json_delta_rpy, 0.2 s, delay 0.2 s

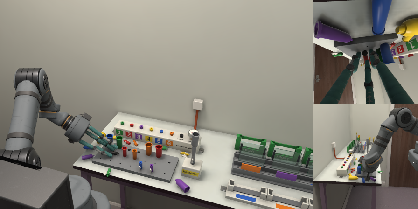R 470 77 858, 16 -81 -56, 79 45 -41, 32. Base. Camera -390 -394 1641, 82 27 -50, 32 -95 2

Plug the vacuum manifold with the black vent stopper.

{"arm": {"position": {"x": 0.0, "y": -0.1, "z": -0.4}, "rotation": {"roll": 0.3, "pitch": 0.1, "yaw": -0.1}, "grip": 0.07}}
